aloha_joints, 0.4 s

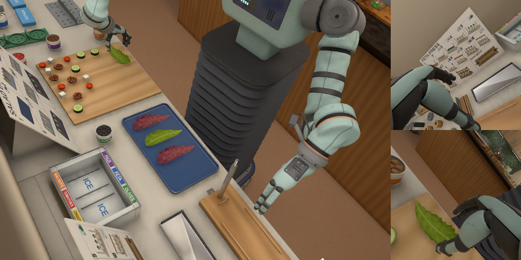R joints 44 75 -74 93 133 -107 -117, 290 -412 71, 0 0 -100, -100 7 0, 60, tips 13 3 105, 18 75 105, 3 76 105. L joints 34 27 24 102 73 -132 42, 506 401 286, 0 0 -100, -100 0 0, 81, tips 13 10 103, 18 -89 104, 3 -90 105. Torso joints 342. Base. Camera 963 445 908, -55 -34 -76, -68 71 17
[0.595, 0.477, 0.412, 1.786, 1.279, -2.307, 0.726, 1.00, 0.013, 0.010, 0.103, 0.018, -0.089, 0.104, 0.003, -0.090, 0.105, 0.770, 1.302, -1.296, 1.630, 2.321, -1.867, -2.042, 0.74, 0.013, 0.003, 0.105, 0.018, 0.075, 0.105, 0.003, 0.076, 0.105, 0.342, 0.000, 0.000, 0.000]

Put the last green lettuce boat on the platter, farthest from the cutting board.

[0.595, 0.477, 0.412, 1.786, 1.279, -2.307, 0.726, 1.00, 0.013, 0.010, 0.103, 0.018, -0.089, 0.104, 0.003, -0.090, 0.105, 0.706, 1.213, -1.292, 1.536, 2.231, -1.804, -2.096, 0.79, 0.013, 0.001, 0.105, 0.018, 0.077, 0.105, 0.003, 0.077, 0.105, 0.342, 0.000, 0.000, 0.000]
